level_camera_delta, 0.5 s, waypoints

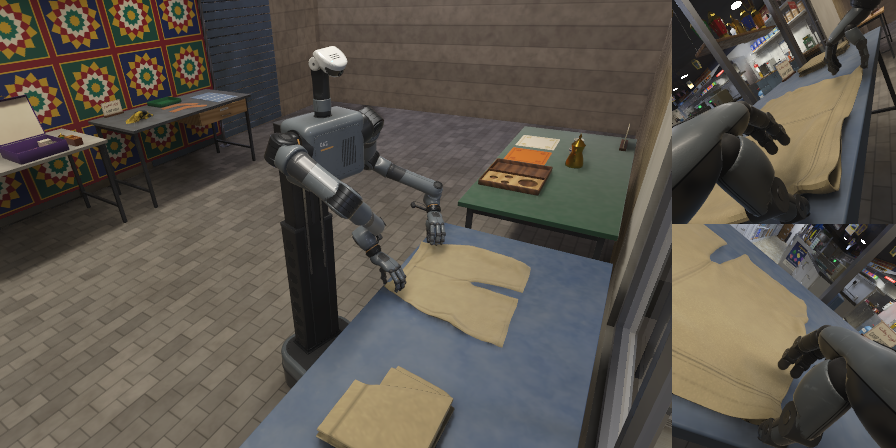R 171 1036 1345, 12 98 -13, 72 -18 -67, 63, tips 17 7 124, 27 86 125, 6 86 124, -16 86 121. L 376 1033 1637, -12 90 -43, -10 42 90, 63, tips 17 -7 124, 27 -86 125, 6 -86 125, -16 -86 121. Base. Camera 1071, -2 49 87, 100 5 0

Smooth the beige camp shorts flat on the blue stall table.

R494465505500500500499t500500500i500500500m500500500r500500499 L503459521500499500501t500500500i500499500m500500500r500500500 B500500500
